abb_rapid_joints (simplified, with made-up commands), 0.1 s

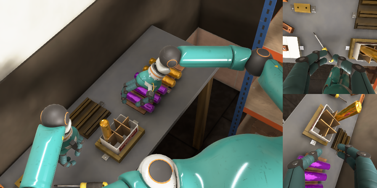R joints 110 22 -62 84 89 -64 7, 458 232 129, -4 62 -79, 25 77 59, 38, tips 0 -28 145, 12 27 147, -12 27 146. L joints 120 137 -85 131 -71 94 -30, 277 460 158, 0 1 -100, 64 -77 -1, 13, tips 0 16 146, 12 -15 146, -12 -14 147. Torso joints 386. Base. Camera -278 298 1190, 58 -8 -81, -22 -97 -6
T_ROB_R: MoveAbsJ [109.7,22.0,-62.0,84.2,89.2,-63.6,6.8], v10, fine, tool0;
T_ROB_R: g_MoveTo 38.0;
T_ROB_R: Set_thumb [0.0,-28.1,145.0];
T_ROB_R: Set_index [11.5,27.0,146.6];
T_ROB_R: Set_middle [-11.5,27.0,146.4];
T_ROB_L: MoveAbsJ [119.9,137.3,-84.9,130.9,-71.2,93.8,-30.2], v10, fine, tool0;
T_ROB_L: g_MoveTo 13.4;
T_ROB_L: Set_thumb [0.0,16.0,145.5];
T_ROB_L: Set_index [11.5,-14.7,146.4];
T_ROB_L: Set_middle [-11.5,-14.4,146.5];
Set_torso [385.9];
Set_base [0.0,0.0,0.0];

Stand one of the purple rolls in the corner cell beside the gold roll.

T_ROB_R: MoveAbsJ [116.0,19.6,-66.5,80.2,87.0,-71.2,-9.3], v300, fine, tool0;
T_ROB_R: g_MoveTo 38.2;
T_ROB_R: Set_thumb [0.0,-28.2,145.0];
T_ROB_R: Set_index [11.5,26.3,146.5];
T_ROB_R: Set_middle [-11.5,26.2,146.3];
T_ROB_L: g_MoveTo 14.3;
T_ROB_L: Set_thumb [0.0,16.7,146.1];
T_ROB_L: Set_index [11.5,-15.1,146.2];
T_ROB_L: Set_middle [-11.5,-14.7,146.3];
